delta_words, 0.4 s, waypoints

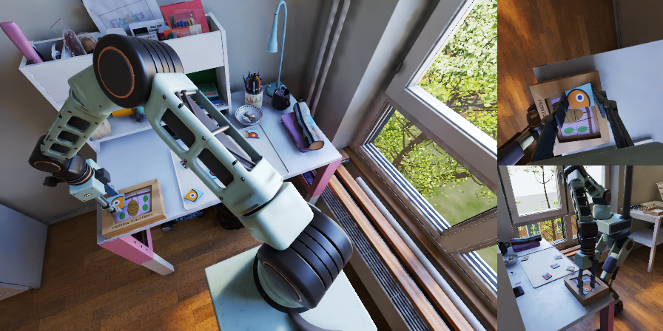R -453 667 321, -4 100 7, -42 -8 90, 56. Base. Head -22 55. Camera 728, 0 82 57, 100 0 0

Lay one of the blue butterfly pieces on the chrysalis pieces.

R right 0 tipaway 0 open 15
